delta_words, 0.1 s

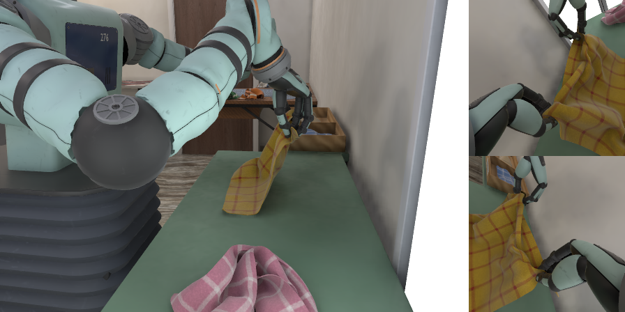R 99 143 617, 0 100 0, 88 1 48, 0, tips 13 35 104, 18 46 105, 3 45 104. L 129 151 804, -1 100 2, -76 -2 65, 0, tips 13 -35 103, 18 -47 104, 4 -47 104. Base. Camera 297, 0 29 96, 100 1 0

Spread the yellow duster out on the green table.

R left 23 up 28 away 15 tipnear 1 tipleft 2t501511495i499491496m500497499 L left 23 up 26 away 14 tipaway 1 ccw 3 tipleft 2t501491497i499507497m500503499 B500500500
